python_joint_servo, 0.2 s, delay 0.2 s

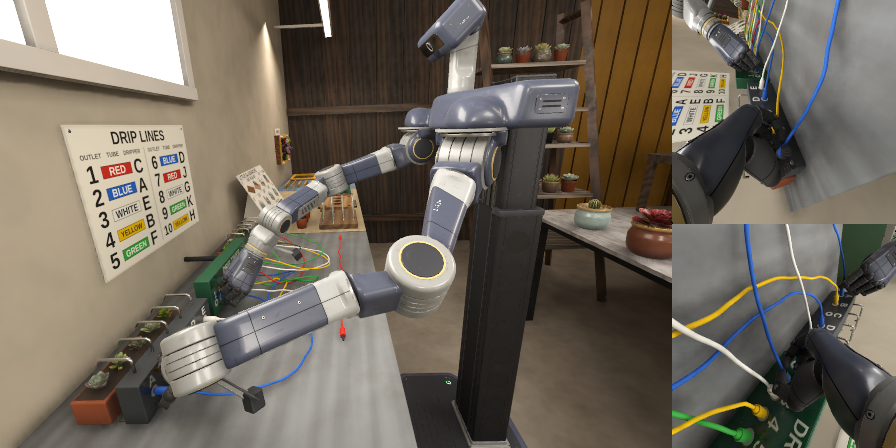R joints -5 71 -90 50 53 -41 -41, 632 114 37, 67 -23 -71, 0 95 -31, 0, tips 20 35 107, 20 53 108, 7 44 68, -9 40 60, -21 40 54. L joints 53 65 -70 32 115 -69 -144, 630 423 37, 66 0 -75, 0 100 0, 0, tips 20 -35 106, 21 -54 108, 7 -44 68, -9 -40 61, -21 -40 55. Torso joints 560. Base. Camera 324 845 458, 3 -95 -30, -100 -2 -4
right.servo_j([-0.095, 1.238, -1.564, 0.879, 0.933, -0.714, -0.720])
right.gripper.move(0.000)
right.move_thumb(0.020, 0.035, 0.107)
right.move_index(0.020, 0.053, 0.108)
right.move_middle(0.007, 0.044, 0.068)
right.move_ring(-0.009, 0.040, 0.060)
right.move_little(-0.021, 0.040, 0.054)
left.servo_j([0.926, 1.140, -1.223, 0.556, 2.007, -1.198, -2.508])
left.gripper.move(0.000)
left.move_thumb(0.020, -0.035, 0.106)
left.move_index(0.021, -0.054, 0.108)
left.move_middle(0.007, -0.044, 0.068)
left.move_ring(-0.009, -0.040, 0.061)
left.move_little(-0.021, -0.040, 0.055)
torso.move(0.560)
base.move(0.000, 0.000, 0.000)

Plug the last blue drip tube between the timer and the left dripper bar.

right.servo_j([-0.094, 1.235, -1.564, 0.885, 0.911, -0.716, -0.703])
right.move_thumb(0.019, 0.048, 0.099)
right.move_index(0.021, 0.041, 0.100)
right.move_middle(0.007, 0.044, 0.064)
right.move_ring(-0.009, 0.041, 0.058)
right.move_little(-0.021, 0.040, 0.052)
left.servo_j([0.933, 1.134, -1.220, 0.572, 2.003, -1.184, -2.508])
left.move_thumb(0.019, -0.048, 0.100)
left.move_index(0.021, -0.042, 0.101)
left.move_middle(0.007, -0.044, 0.064)
left.move_ring(-0.010, -0.041, 0.057)
left.move_little(-0.021, -0.040, 0.053)
base.move(0.001, 0.000, -0.002)
